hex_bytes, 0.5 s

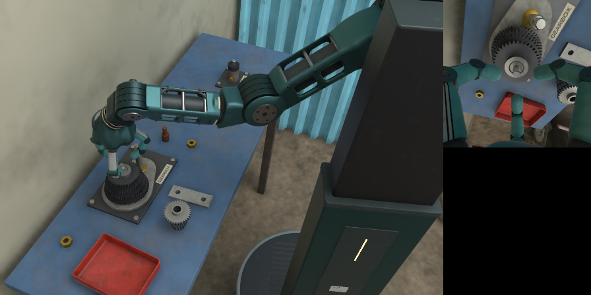R -222 773 652, 0 100 0, 87 0 -49, 48, tips 0 -32 136, 28 16 136, -28 16 136. Base. Camera 897, 2 74 68, 100 -3 0

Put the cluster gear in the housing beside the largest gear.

7E49177AE8007FF78FB1380081F80A7E67F780980A7F3814800800800
